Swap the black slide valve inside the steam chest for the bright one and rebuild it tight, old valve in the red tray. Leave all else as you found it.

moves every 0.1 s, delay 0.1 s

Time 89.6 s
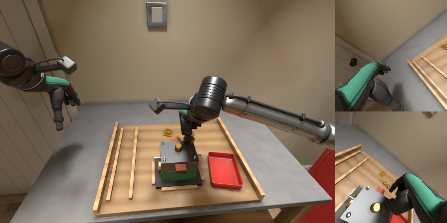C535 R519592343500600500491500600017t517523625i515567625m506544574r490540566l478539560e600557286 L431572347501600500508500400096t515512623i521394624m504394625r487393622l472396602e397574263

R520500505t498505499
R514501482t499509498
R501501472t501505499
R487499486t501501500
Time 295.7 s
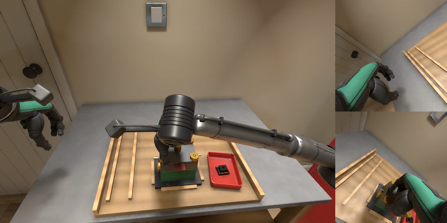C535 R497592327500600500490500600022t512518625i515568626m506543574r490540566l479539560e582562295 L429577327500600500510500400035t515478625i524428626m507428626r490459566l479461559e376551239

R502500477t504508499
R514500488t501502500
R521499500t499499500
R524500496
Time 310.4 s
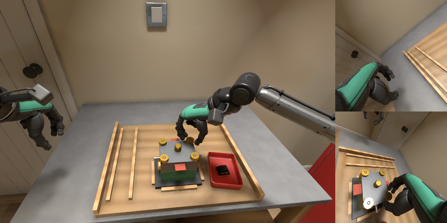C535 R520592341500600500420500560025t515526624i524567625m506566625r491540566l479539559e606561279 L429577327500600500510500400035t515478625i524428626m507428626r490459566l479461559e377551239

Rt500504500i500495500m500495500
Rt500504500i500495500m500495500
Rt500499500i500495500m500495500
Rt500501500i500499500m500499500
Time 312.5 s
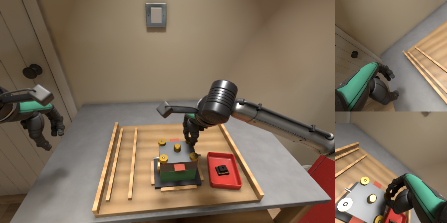C535 R521592341500600501492499600010t512533623i525561625m505555624r490542557l478542551e600563284 L429577327500600500510500400035t515478625i524428626m507428626r490459566l479461559e376551239

hold
hold
Rt511528488i496483493m500492496
Rt505512497i498492498m500497499
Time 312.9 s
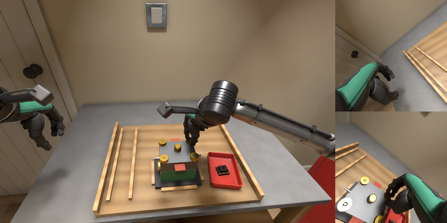C535 R521592341500600501492499600010t512532623i525561625m506555624r490542556l478542551e600563284 L429577327500600500510500400035t515478625i524428626m507428626r490459566l479461559e376551239

Rt499500500i501500500m500501500
Rt499499500i500501500
Rt500499500i500502500m500502500
Rt501499500i499502500m500503500
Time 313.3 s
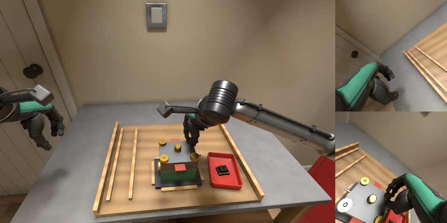C535 R521592341500600501492499600015t511529624i525563626m506557624r490542556l478542551e600563284 L429577327500600500510500400035t515478625i524428626m507428626r490459566l479461559e377551239

Rt501497499i500504499m500506500
Rt503493500i500507500m500512501r500498503l500500503
Rt504493500i499506500m501513501r500498506l501498505
Rt503497501m501507501r500499505l500499503
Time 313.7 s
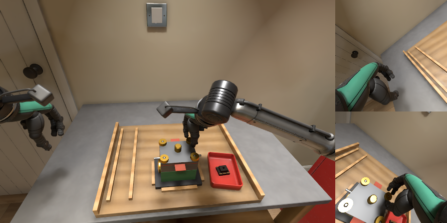C535 R521592341500600501492499600030t514523624i525569625m506568625r490540559l478541554e600563284 L429577327500600500510500400035t515478625i524428626m507428626r490459566l479461559e377551239

R500499500r500500503l501498503
R499491499r500500502l500499504
R498482498499499500500t500501500m500499500r500500502l501499503
R498481496500495500500r500500502l500500502
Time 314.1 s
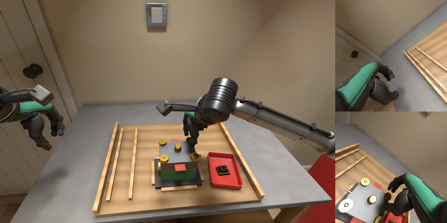C535 R520589341500600500491500600032t515523624i524570625m507570625r490540563l479539558e599562285 L429577327500600500510500400035t515478625i524428626m507428626r490459566l479461559e377551239

R499485494500490500500r500500502l500500501
R501491491500486500500r500500502
R502494490500484500500
R502496490500483500500
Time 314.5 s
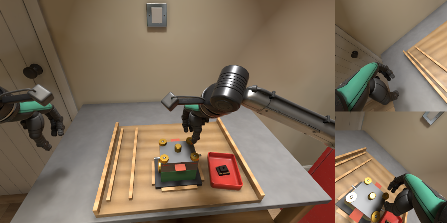C535 R520584338500600500474500596031t515523624i524570625m507570625r490540565l478539559e603560283 L429577327500600500510500400035t515478625i524428626m507428626r490459566l479461559e377551239

R501496490500482500500
R501496489500482500500
R501497488500483501500
R501498488499483501500
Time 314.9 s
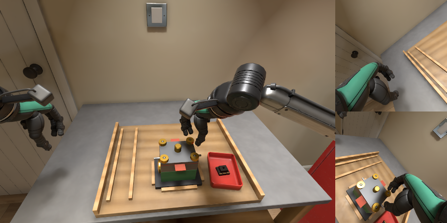C535 R521583334501600501453500588031t515523624i524570625m507570625r490540566l478539559e606559280 L429577327500600500510500400035t515478625i524428626m507428626r490459566l479461559e377551239

R501498489499483500500
R501499489500482500500
R501501490500482500500
R501507490500483500500
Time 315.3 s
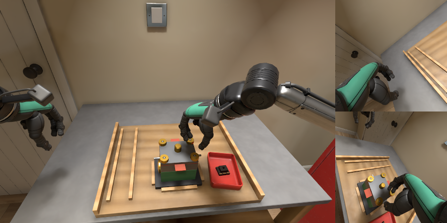C535 R521583329500600500430500571031t515523624i524570625m507570625r490540566l478539559e611559276 L429577327500600500510500400035t515478625i524428626m507428626r490459566l479461559e377551239

R501512490500485500500e508499491
R501511492500490500500
hold
hold
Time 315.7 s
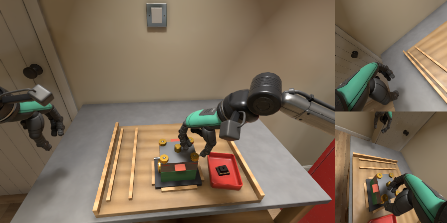C535 R521586326500600501420500560031t515523624i524570625m507570625r490540566l478539559e613558273 L429577327500600500510500400035t515478625i524428626m507428626r490459566l479461559e377551239

hold
R500507500
R500514499
R500514499
R500510499
